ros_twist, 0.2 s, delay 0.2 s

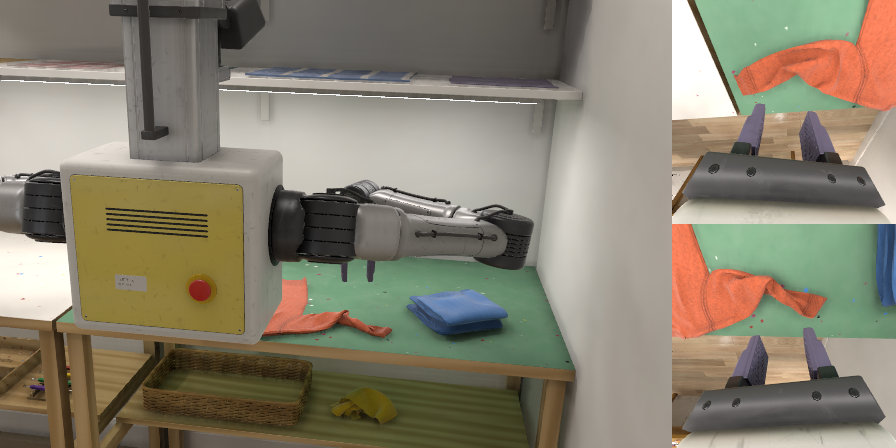R 409 -247 919, 0 0 -100, 20 -98 0, 46. L 410 313 919, 0 0 -100, -27 -96 0, 45. Base. Camera -984 -388 1456, 95 13 -29, 14 -99 3

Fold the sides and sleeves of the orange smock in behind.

right_twist: {linear: {x: 0.003, y: -0.024, z: -0.029}, angular: {x: 0.01, y: 0.00, z: -0.17}}
right_gripper: {position: 0.046}
left_twist: {linear: {x: -0.003, y: 0.028, z: -0.028}, angular: {x: 0.00, y: 0.00, z: 0.15}}
left_gripper: {position: 0.045}
cmd_vel: {linear: {x: 0.000, y: 0.000}, angular: {z: 0.00}}
